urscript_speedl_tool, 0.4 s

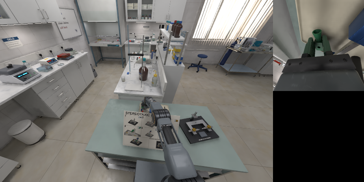R 90 798 696, -11 92 38, 28 40 -87, 25. Base. Camera 830, 0 63 77, 100 0 0

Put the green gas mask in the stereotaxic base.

speedl(in_tool([0.080, 0.021, -0.134, -0.09, 0.04, 0.34]), a=5)
rq_move(255)
set_base([0.000, 0.000, 0.000])
